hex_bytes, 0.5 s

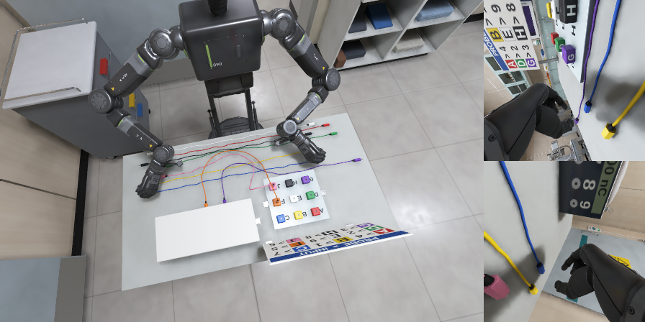R -495 940 228, -82 55 -16, 20 0 -98, 14, tips 15 27 125, 15 67 125, 6 44 74, -10 40 66, -22 39 59. L 325 940 389, 83 55 14, -17 0 99, 13, tips 15 -27 124, 16 -66 125, 6 -44 74, -10 -40 66, -21 -39 59. Base. Camera 1003, -4 93 36, 100 5 0

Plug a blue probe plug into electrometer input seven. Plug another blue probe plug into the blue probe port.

9DF80E92B800800800E5680283E8008027DE8018008008008008008008008008009E37FD92D800800800E518027DB8007FD82E801800800800800800800800800800800800800
